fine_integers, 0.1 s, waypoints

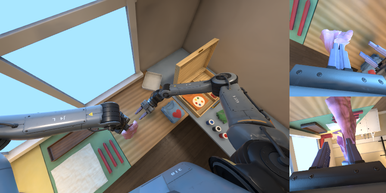R 374 -49 197, -23 86 -46, -97 -26 0, 41. L 332 63 280, 0 0 -100, 54 -84 0, 2. Base. Head -25 67. Camera 213 -24 916, 36 -17 -92, -42 -91 0
37375,-4900,19701,-17810,13719,10879,4073,33237,6251,28044,-30085,-8907,-55,225,0,0,0,-4290,11621

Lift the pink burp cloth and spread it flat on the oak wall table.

39046,-2250,19758,-18273,12936,11548,3487,33265,6222,28025,-30070,-8998,-35,0,-4,34,2,-4290,11621
